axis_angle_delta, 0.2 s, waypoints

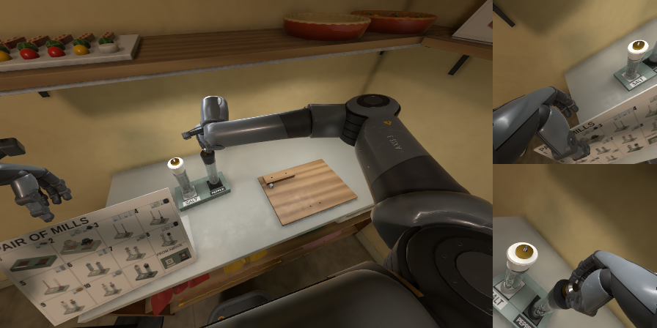R 629 -7 262, 0 -1 -100, 96 28 0, 17, tips 16 30 123, 25 65 125, 6 62 123, -13 41 57. L 434 356 337, -34 -9 -94, -90 -26 35, 59, tips 17 -9 124, 27 -85 125, 6 -85 125, -16 -85 121. Base. Head -16 47. Camera 127 -22 682, 66 -19 -73, -28 -96 0

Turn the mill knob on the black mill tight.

right position: 0.1 0.1 0.0; rotation: 0.01 0.00 -1.00 24.3; gripper: 0.2; thumb: 0.3 1.1 -0.3; index: -0.1 -0.7 -0.2; middle: 0.0 -0.2 -0.1; ring: 0.0 0.1 -0.1
left position: 0.0 0.0 0.0; gripper: 6.0; thumb: 0.0 0.0 0.0; index: 0.0 0.0 0.0; middle: 0.0 0.0 0.0; ring: 0.0 0.0 0.0
base: 0.0 0.0 0.0
